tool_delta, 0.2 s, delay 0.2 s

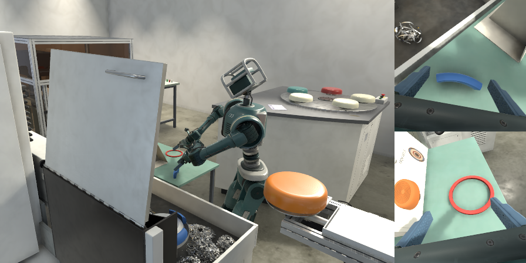R -108 852 2158, -59 64 50, 65 -1 76, 110. L -107 870 1860, -66 75 9, 14 0 99, 110. Base. Camera 1747, 1 32 95, 100 -3 0

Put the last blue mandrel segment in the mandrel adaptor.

R500500500500500500500 L500499505500500500500 B500500500
